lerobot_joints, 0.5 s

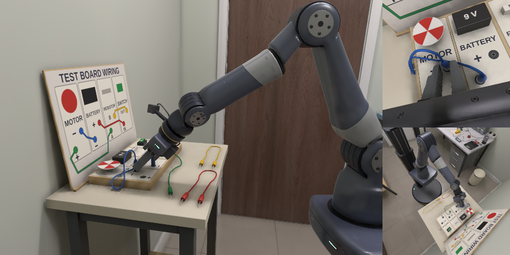R joints 2 36 85 -29 18 37, 669 -55 45, 66 -18 -73, -26 -97 0, 16. Torso joints 361. Base. Camera 552 686 349, -3 -97 -26, -100 3 1
{"j1.pos": 2.0, "j2.pos": 36.0, "j3.pos": 85.4, "j4.pos": -29.2, "j5.pos": 18.2, "j6.pos": 37.5, "grip.pos": 14, "t1.pos": 361.4, "forward.pos": 0.0, "left.pos": 0.0, "turn_left.pos": 0.0}

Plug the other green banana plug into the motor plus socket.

{"j1.pos": 2.1, "j2.pos": 35.6, "j3.pos": 85.8, "j4.pos": -28.9, "j5.pos": 18.2, "j6.pos": 37.2, "grip.pos": 23, "t1.pos": 361.5, "forward.pos": -0.2, "left.pos": 0.1, "turn_left.pos": 0.0}
